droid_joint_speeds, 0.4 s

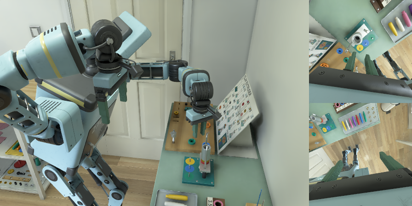R joints 22 141 38 101 149 -103 37, 328 -282 509, 0 0 -100, 0 -100 0, 110. L joints 115 16 -82 81 -89 99 18, 535 50 212, 0 0 -100, -73 -68 0, 27. Torso joints 439. Base. Camera 633 -846 904, -27 81 -52, 95 30 -2

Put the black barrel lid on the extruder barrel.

[0.00, 0.00, 0.00, 0.00, 0.00, 0.00, 0.00, 0.00, 0.02, 0.65, 0.13, 0.80, 0.16, 0.12, 0.19, 0.75, 0.000, 0.000, 0.000, 0.000]
